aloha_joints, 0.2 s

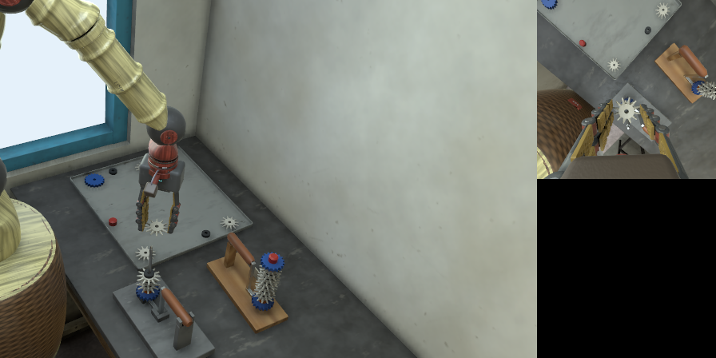R joints 19 -6 27 121 1 37 -67, 393 -117 239, 0 1 -100, 74 -67 -1, 53. Torso joints 293. Base. Camera -175 -1085 1295, 53 58 -62, 81 -56 17
[0.323, -0.107, 0.477, 2.118, 0.024, 0.654, -1.173, 0.40, 0.293, 0.000, 0.000, 0.000]

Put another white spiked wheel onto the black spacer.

[0.346, -0.114, 0.471, 2.120, 0.005, 0.670, -1.181, 0.34, 0.293, 0.000, 0.000, 0.000]
